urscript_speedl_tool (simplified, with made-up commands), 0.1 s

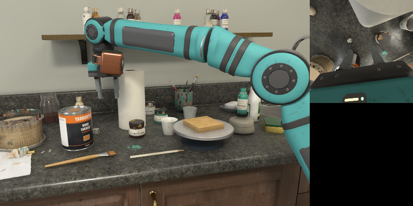R -170 182 872, 2 99 14, 99 0 -11, 50. Camera 337, 0 24 97, 100 2 0

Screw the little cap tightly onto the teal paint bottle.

speedl(in_tool([0.020, -0.102, 0.179, 0.02, -0.29, -0.08]), a=5)
rq_move(138)
